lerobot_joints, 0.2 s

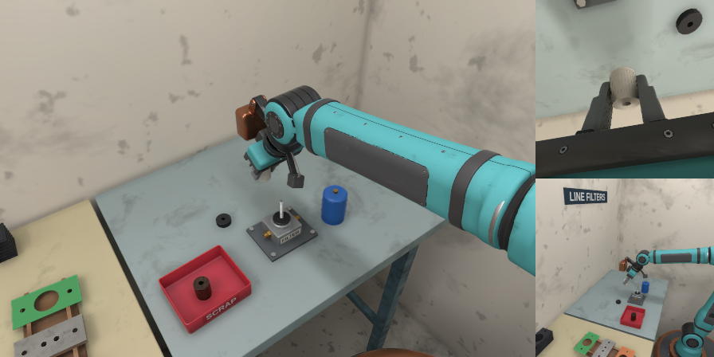R joints 7 -19 120 0 50 0, 558 -61 109, 48 -6 -88, 12 99 0, 29. Camera 65 360 674, 56 -49 -67, -68 -73 -3
{"j1.pos": 6.9, "j2.pos": -19.3, "j3.pos": 120.4, "j4.pos": -0.2, "j5.pos": 50.1, "j6.pos": 0.2, "grip.pos": 26}

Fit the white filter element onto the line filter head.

{"j1.pos": 5.0, "j2.pos": -25.7, "j3.pos": 121.3, "j4.pos": -0.1, "j5.pos": 55.5, "j6.pos": 0.1, "grip.pos": 23}
